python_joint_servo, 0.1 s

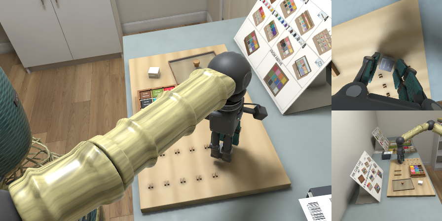R joints 133 58 46 100 110 81 77, 730 -429 58, 0 0 -100, -71 -71 0, 46. Torso joints 443. Camera 499 -866 691, 15 69 -71, 95 -30 -10
arm.servo_j([2.317, 1.011, 0.799, 1.742, 1.916, 1.411, 1.339])
arm.gripper.move(0.046)
torso.move(0.443)

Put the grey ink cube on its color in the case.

arm.servo_j([2.317, 1.012, 0.800, 1.743, 1.916, 1.412, 1.330])
arm.gripper.move(0.006)
